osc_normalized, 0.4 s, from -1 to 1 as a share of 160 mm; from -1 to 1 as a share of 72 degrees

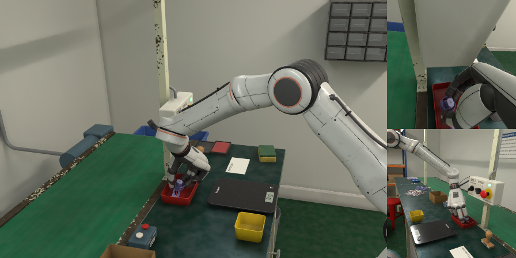R 239 -709 790, 22 -28 -94, -96 -23 -15, 35, tips 22 36 177, 33 93 178, 9 92 178, -14 61 80, -31 59 72. Camera 702 308 1464, -42 -82 -39, -88 47 -3

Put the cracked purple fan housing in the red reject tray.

[-0.008, 0.132, 0.310, 0.024, -0.015, 0.000, 0.39, -0.003, -0.057, 0.008, 0.004, 0.045, 0.005, 0.000, 0.048, 0.008, 0.000, 0.000, 0.000, 0.000, 0.000, 0.000]
